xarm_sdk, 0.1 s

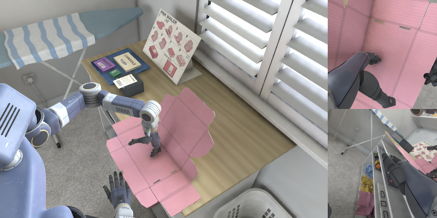R 270 15 681, 10 37 -92, 24 89 38, 30, tips 56 103 74, 27 143 97, 5 154 102, -18 144 97, -40 123 85. L 444 105 813, -54 37 -76, -62 43 65, 96, tips 15 11 122, 20 -108 122, 4 -110 121, -12 -114 117, -28 -111 97. Base. Camera 181 -528 1773, 36 59 -72, 85 -52 -1
right.set_servo_cartesian([270.2, 15.3, 680.8, 157.4, -0.1, 165.0])
right.set_gripper_position(267)
right.move_thumb(56.1, 103.5, 74.5)
right.move_index(27.2, 143.4, 97.3)
right.move_middle(4.5, 153.8, 101.9)
right.move_ring(-17.6, 144.5, 97.2)
right.move_little(-39.7, 122.7, 84.8)
left.set_servo_cartesian([444.1, 104.9, 813.0, 139.3, 0.2, -124.7])
left.set_gripper_position(850)
left.move_thumb(15.0, 11.2, 121.5)
left.move_index(20.0, -107.7, 122.2)
left.move_middle(3.8, -110.1, 120.8)
left.move_ring(-12.1, -113.8, 117.2)
left.move_little(-28.4, -111.3, 96.9)
base.move(0.0, 0.0, 0.0)

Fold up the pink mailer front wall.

right.set_servo_cartesian([273.4, 15.5, 703.7, 157.7, 0.3, 165.0])
right.set_gripper_position(269)
right.move_thumb(55.9, 103.6, 74.4)
right.move_middle(4.6, 153.0, 102.7)
right.move_ring(-17.7, 144.4, 97.9)
right.move_little(-40.4, 123.5, 84.3)
left.set_servo_cartesian([440.6, 107.1, 804.5, 137.8, 0.1, -124.8])
left.move_thumb(15.1, 17.1, 119.3)
left.move_index(21.1, -110.5, 120.9)
left.move_middle(3.9, -112.9, 121.7)
left.move_ring(-12.2, -114.6, 116.7)
left.move_little(-28.3, -112.3, 96.6)
base.move(0.1, 0.2, 0.0)
